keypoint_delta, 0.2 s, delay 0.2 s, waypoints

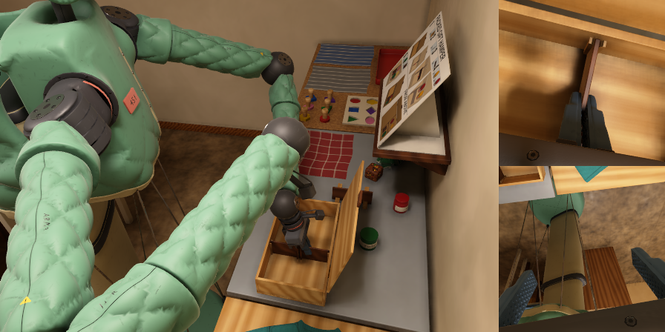R -67 631 590, -42 90 8, -16 1 -99, 110. L 87 1075 815, 32 94 -10, -28 -1 -96, 4. Base. Camera 1129, -6 65 76, 100 10 0

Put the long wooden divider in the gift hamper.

R500500500 L501499499493501487503501518 B500500500
